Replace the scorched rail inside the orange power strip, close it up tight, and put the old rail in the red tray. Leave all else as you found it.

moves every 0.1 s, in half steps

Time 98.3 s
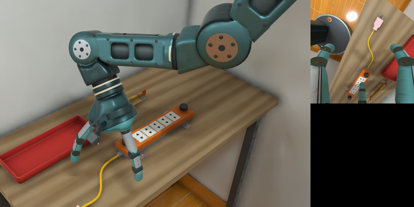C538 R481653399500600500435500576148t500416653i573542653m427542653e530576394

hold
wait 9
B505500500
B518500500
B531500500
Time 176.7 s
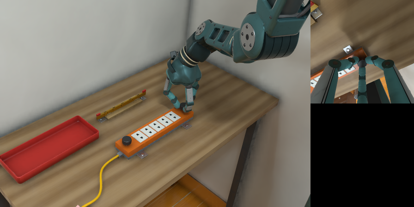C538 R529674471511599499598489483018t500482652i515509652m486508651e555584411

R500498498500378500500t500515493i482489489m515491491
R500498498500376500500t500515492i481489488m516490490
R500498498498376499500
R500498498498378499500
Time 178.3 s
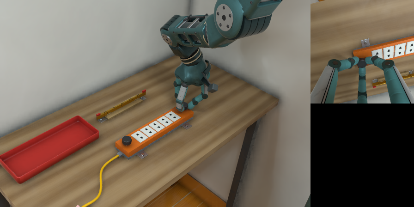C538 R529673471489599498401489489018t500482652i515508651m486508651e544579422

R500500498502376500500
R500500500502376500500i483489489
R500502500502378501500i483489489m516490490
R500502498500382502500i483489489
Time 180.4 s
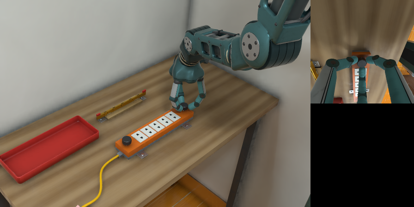C538 R529674471503599490527489404025t500478652i518510652m483510651e554585405

Rt500484501i514508501m486508501
Rt500482500i516510500m483510501
Rt500482500i517510500m482510501
Rt500482500i517510500m482510500
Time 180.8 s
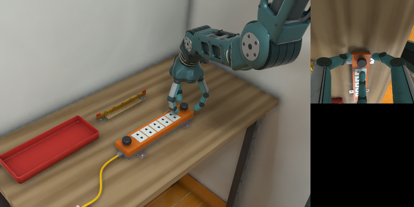C538 R529673471503599490527489404065t500458652i535520653m465520653e554585405

Rt500486500i514508500m486508500
Rt500492500
hold
hold
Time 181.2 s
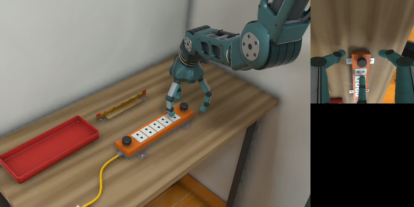C538 R529673471503599490527489404095t500444653i548528653m452528653e554585405

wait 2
R500498500
R500490500
R500480498
R500472498
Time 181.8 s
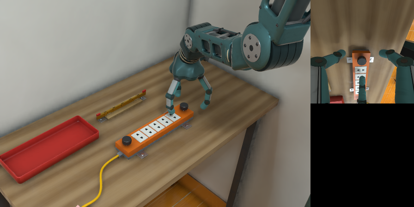C538 R529671471503599490527490404095t500444653i548528653m452528653e555585404

R498468499
R484474487500512500500
R469482475504526501500
R454494464506538500500
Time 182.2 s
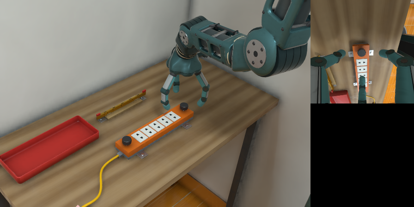C538 R525666468502600492515492402095t500444653i548528653m452528653e556586401

R446502460506542500500
R442510459508546500500
R442516459508546500500
R445522464508542500500
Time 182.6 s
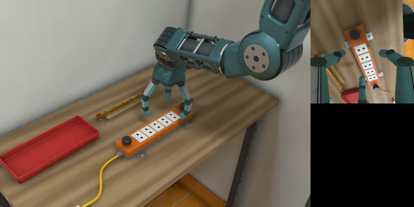C538 R513668459500600497484497401095t500444653i548528653m452528653e553586399

R453528469506536500500
R470540479504524501500
R487548491
R498542499
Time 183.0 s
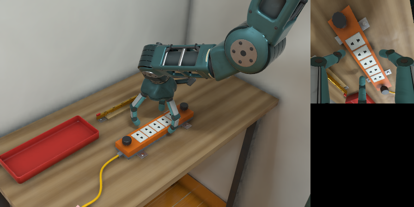C538 R508677456500600500471500404095t500444653i548528653m452528653e547585402

R500530500
R500514500
hold
hold
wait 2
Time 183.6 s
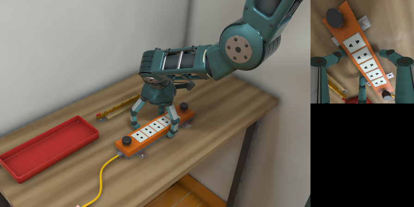C538 R508679456500600500471500404095t500444653i548528653m452528653e544584404

R500500502
R501502504
hold
hold
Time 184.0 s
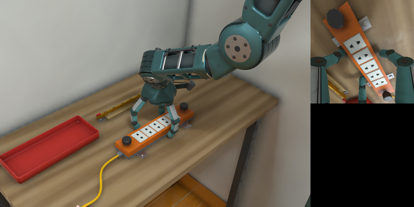C538 R508680456500600500471500404095t500444653i548528653m452528653e544584405

hold
Rt500505500i496498500m504498500
Rt500511500i491495500m509495500
Rt500512500i490494500m510494500
Rt500512500i490494500m510494500
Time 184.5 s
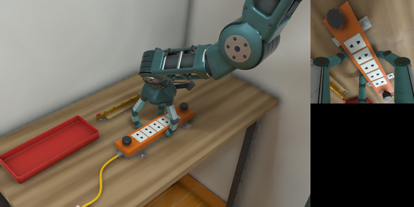C538 R508680456500600500471500404076t500455653i541524653m460523653e544584405

Rt500511500i490494500m510494500
Rt500502499i495497499m504498499
Rt500507498i487492497m510494498
Rt500513496i478487493m517491494
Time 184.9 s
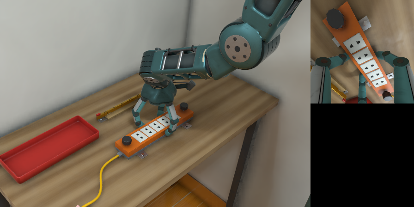C538 R508680456500600500471500404068t500459652i540523653m465520652e544584405

R500498500t500514496i477487493m518490494
R500496500t500517495i475485492m520489493
R500494500t500514496m518490494
R500494500m517491495
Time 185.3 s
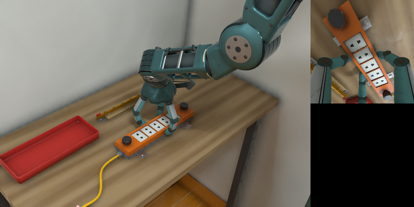C538 R508679457500600500471500404061t500465651i541524653m470518651e545584404

R502494500t500511497m515492495
R502494500m515492495
R500494500m515493495
Rm515493495
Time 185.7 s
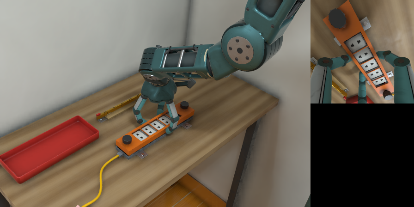C538 R508678457500600500471500404061t500466651i541524652m470517651e545584404

R500498500m515494495
R500498500m515494495
Rm515494495
Rm516495495
Rm516495495
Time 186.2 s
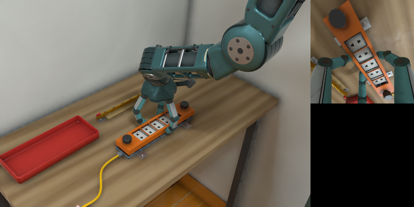C538 R508677457500600500471500404061t500466651i541524652m470517651e545584404

R500496500m516495495
R500488500m516496495
R500478498m516496495
R501472498m516496495
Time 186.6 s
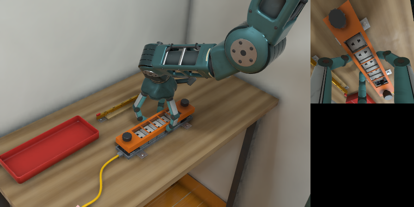C538 R508675456500600500471500404061t500466651i541524652m470517651e547585402

R500470500m517497495
R500474500m517497495
R508480492m517497495
R525482475498500499500m517498495
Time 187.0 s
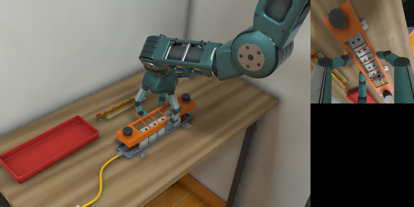C538 R509670455500600500471500404061t500466651i541524652m470517651e549585400

R546486453m517498495
R560494437497500497500m517498495
R565506432497500497500t501509498m517498496
R559518440t501509498m517499496
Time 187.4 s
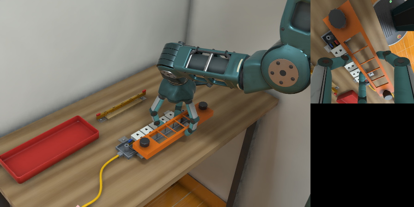C538 R521669443502600498471499404061t500465651i541524652m470517651e561587390

R541530457498500499500t501509498m517499496
R519542479t501509497m517499495
R505548495t501509497m517499496
R498544500t501509497m517500496
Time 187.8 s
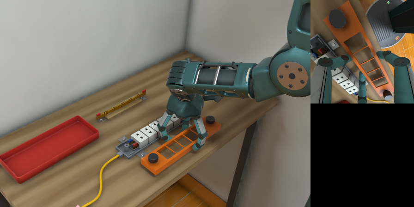C538 R525678439502600497471498404061t500465651i541524652m470517651e564586388

R498534500t501509498m517500496
R500522500t501509498m517500496
R502512500t501509498m517500496
Rt501509497m517501496
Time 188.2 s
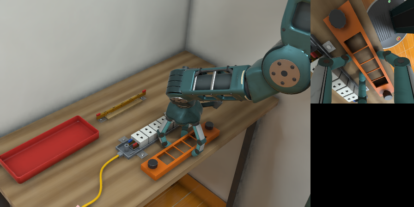C538 R525682439502600497471498404061t500465651i541524652m470517651e561587390

Rt501509497m517501496
R498500500t501509497m517501496
Rt501508498i473485492m517501496
R500500500t501508498m516501496
Rt501505499i484491497m508499498
Rt500501500i498499500m501500500
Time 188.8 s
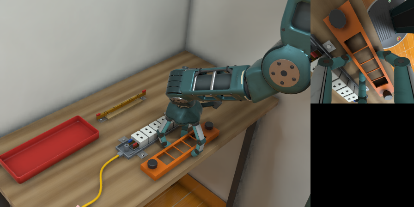C538 R525682439502600497471498404062t500465651i542524653m470518651e561587390

Rt500499500i501500500m499500500
Rt500498500i501500500m499501500
Rt500497500i501500500m498501500
Rt500497500i501501500m497502500
Rt500487501i506503500m489506501
Rt500481501i510506500m483510501
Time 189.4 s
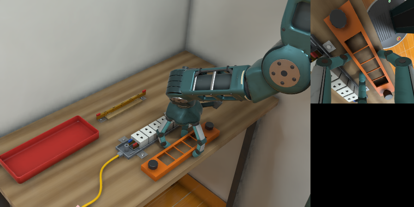C538 R525682439502600497471498404071t500460652i545526653m466520651e561587390

Rt500480500i507504499m482510500
R500502500t500484499i502501499m485509500
Rt500497500i498499500m489507500
Rt500504500i497498500
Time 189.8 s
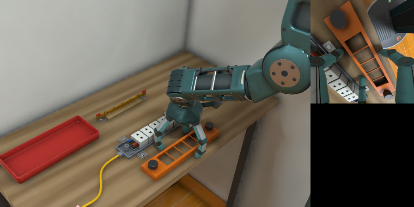C538 R525682439502600497471498404101t500440652i551530652m450529652e561587390

Rt500507501i496498500m496502500
Ri496498500m499501500
Rt500501500i498499500
Rt500508500i490494500m512493501
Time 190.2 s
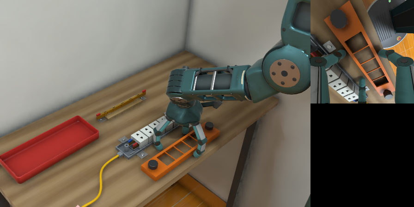C538 R525682439502600497471498404097t500445652i547527652m447531652e561587390

Rt500515499i482490498m521488499
Rt500519497i478487496m527484497
Rt500510498i487492497m520489497
R500500500t500508499i491495498m507496499
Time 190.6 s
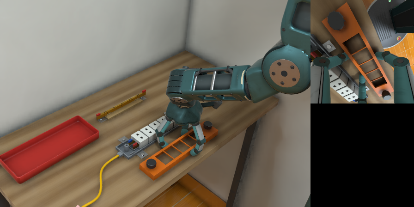C538 R525682439502600497471498404069t500458651i539522652m464521651e561587390

R500492500t500499501i499499500m496503501
R500480500
R500470500
R500462500
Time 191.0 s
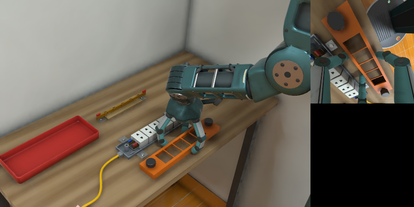C538 R525679439502600497471498404074t500457652i540523652m460523652e563587389

R498452509500504500500i499500500m501500500
R496442524500514500500
R494430541500524502500t500501500i498499500
R492422556502534501500t500497500i501501500m499500500
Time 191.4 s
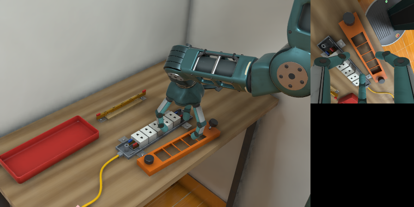C538 R524667443501600497463498407073t500457652i539523652m460523652e564586388

R491420562502538500500t500491500i506503500m494503500
R488420567502538500500t500490500i507504500m494504500
R489428563502536500500
R492440558502536500500
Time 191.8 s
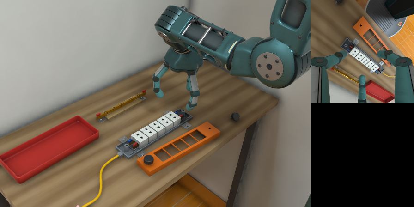C538 R522651456500600499440499420087t500448652i545526652m455526652e556586395

R494456549502530500500
R495472536502522500500
R495484522502512500500
R498492509500506500500
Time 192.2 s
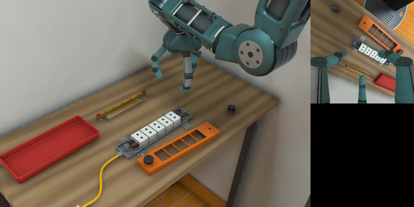C538 R521644464500600500427500431089t500447652i546526652m454526652e551585402

hold
hold
hold
hold
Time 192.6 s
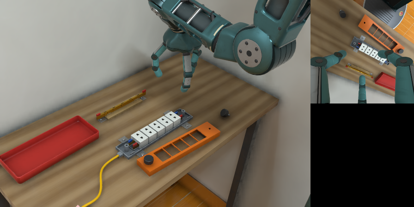C538 R521644464500600499427500432089t500447652i546526652m454526652e551585402

R500506500
R500516500e500516500
R500532500e500534500
R500546500e500546500
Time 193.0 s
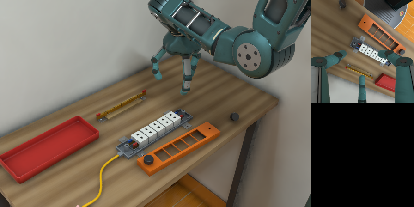C538 R521648464500600499427500432089t500447652i546526652m454526652e551588402

R498556500e500546500
R498554500e500546500
R500550500e500546500
R500544500e502546500
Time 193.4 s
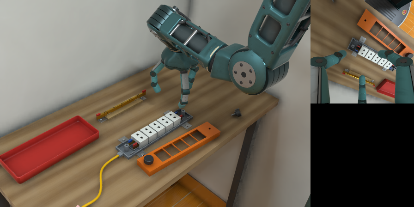C538 R521658464500600500427500432089t500447652i546526652m454526652e551598402

R500544500e502546500
R500544500e500546500
R500546500e500546500
R500542500e502544500
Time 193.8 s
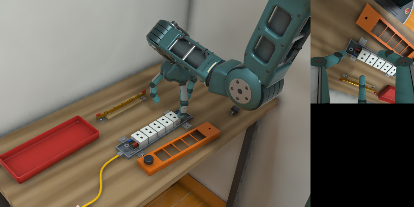C538 R521668464500600500427500432089t500447652i546526652m454526652e551607402

R500530500e501544498
R500516500e501528498
R500504500
hold
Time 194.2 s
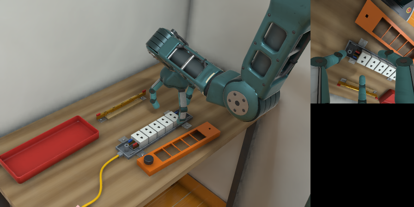C538 R521672464500600500427500432089t500447652i546526652m454526652e551613402

hold
hold
Rt500505500i494497500m506497500
Rt500510501i492495500m508495500
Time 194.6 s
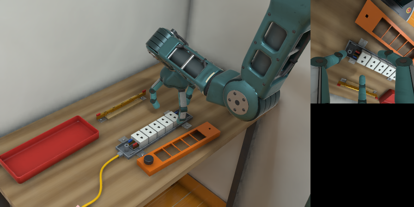C538 R521672464500600499427500432084t500449652i544525652m456525652e551613402

Rt500510501m508495500
Rt500510501i493496500m507496500
Rt500510500i493496500m507496500
Rt500510500
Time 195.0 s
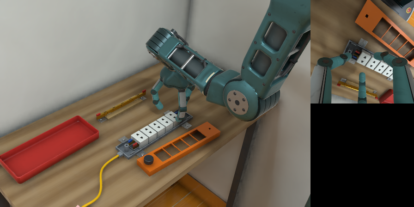C538 R521672464500600500427500432062t500462653i535520652m465520652e551613402

Rt500511500
Rt500510499i498499500m502499500
Rt500508499
hold
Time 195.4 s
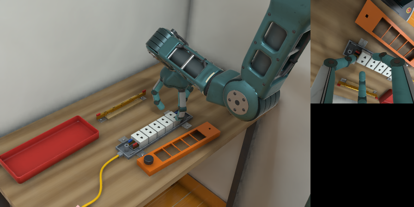C538 R521672464500600500427500432051t500474652i532519652m468519652e551613402

hold
hold
R500520500
R500536500
R501538498502500500500
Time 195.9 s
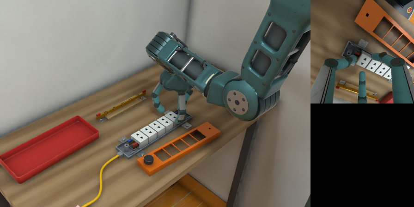C538 R521675464500600499427500432050t500475652i532519652m468519652e551613402

R500526498
hold
R500504500
hold
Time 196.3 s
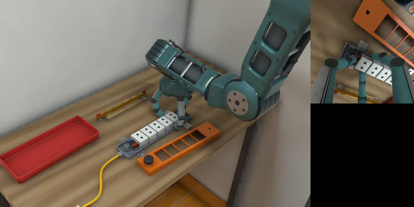C538 R521679464500600500427500432050t500475652i532519652m468519652e551613402

hold
Rt500501500i499499500m501499500
Rt500507500i494497500m506496500
Rt500511500i490494500m510494500
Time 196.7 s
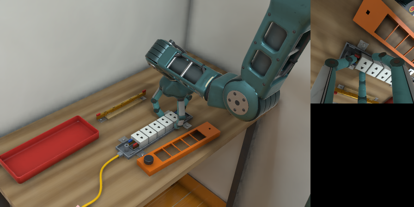C538 R521679464500600500427500432047t500476652i531518652m469518652e551613402

Rt500507500i490494500m510494500
Rt500505500i490494500m510494500
Rt500506497i492496497m509495497
Rt500515492i481489490m519489490
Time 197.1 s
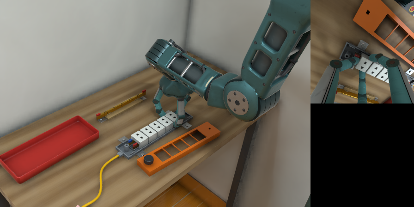C538 R521679464500600500427500432034t500483653i525515653m474515654e551613402

Rt500520488i475485485m526485484
R500500500t500516491i479488489m522487488
R500494500t500514493m521488489
R500486500
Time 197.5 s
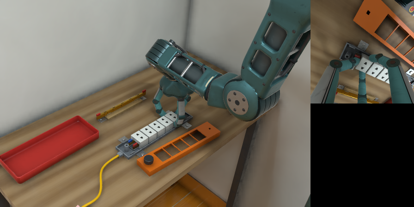C538 R521679464500600500427500432032t500485652i525514652m475515652e551613402

R500478500t500515492i479488489m523487488
R500470498
R500472498t500514493i480489490m521488490
R498472499
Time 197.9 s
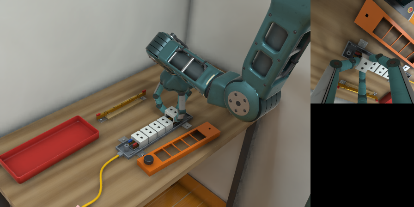C538 R521673464500600501427500432032t500485651i525514652m475514652e551613402

R481476497
R458482490498500500500
R434486486499500502500
R421490481497500503500
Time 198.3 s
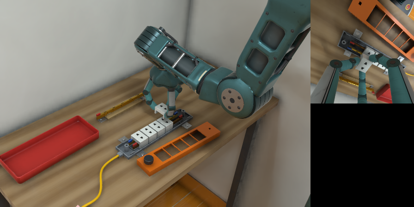C538 R511670462499600500427499432032t500485651i525514652m475514652e548612404

R414496479
R412502477497500503500
R410506478
R412512479497500503500
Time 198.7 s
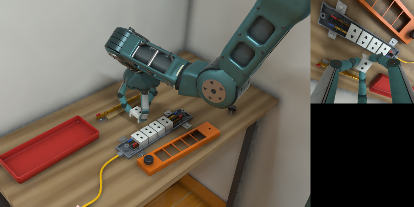C538 R493670457498600498427497432032t500485651i525514652m475514652e537609408

R423516482t500513493i479489489m521488489
R434518484499500502500t500515492i476487488m524486487
R458528490i477487488
R483538496t500513494i479489490m521488490
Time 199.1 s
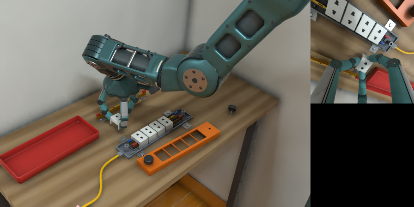C538 R482675454497600497427496432032t500485651i525514652m475514652e527605411

R500536500i479489490
R502526500i479489490
Ri479489490
R500504500i479489490
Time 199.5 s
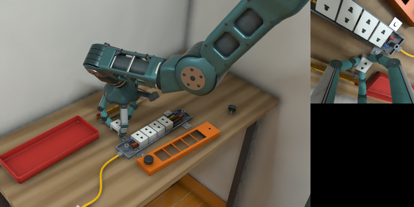C538 R482680454497600497427496432032t500485652i525514652m475514652e526604411

Ri479489490
hold
Rt500511495i482491492m519490492
Rt500505498i492496497m508496497
Rt500499500i501500500m499500500
Rt500499500
Rt500498500i501501500m499501500
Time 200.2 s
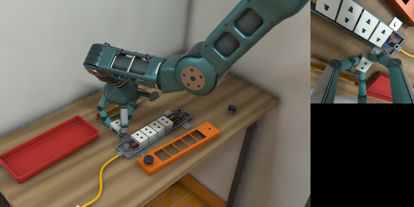C538 R482680454497600497427496432036t500483652i527515652m473516653e526604411

Rt500498500i501501500m499501500
Rt500495500i503502500m497502500
Rt500484501i509505500m491505500
Rt500483501i509505500
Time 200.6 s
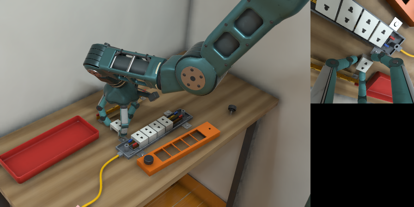C538 R482680454497600497427496432050t500473653i532518652m468518653e526604411

Rt500487500i506503500m495503500
Ri501500500m500500499
Rt500498500i498499500m502499500
Rt500499500i497498500m503498500
R500490500
